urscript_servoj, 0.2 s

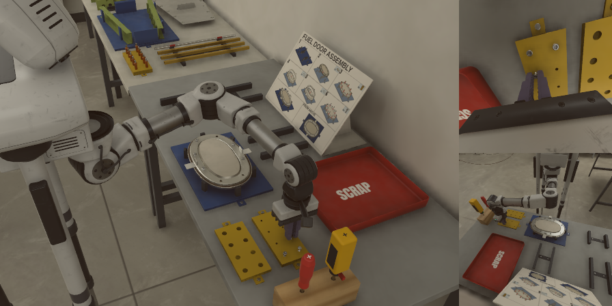R joints -15 100 93 97 81 86 9, 679 -294 882, 0 0 -100, -100 1 0, 10. Torso joints 587. Base. Camera 191 -951 1788, 33 71 -62, 91 -41 1
servoj([-0.2601, 1.7388, 1.6235, 1.6962, 1.4117, 1.4963, 0.1559])
rq_move(232)
set_torso([0.587])
set_base([0.000, 0.000, 0.0000])

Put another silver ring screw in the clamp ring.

servoj([-0.2700, 1.7791, 1.5791, 1.6908, 1.3671, 1.5353, 0.1652])
rq_move(241)
set_base([0.000, 0.000, 0.0001])
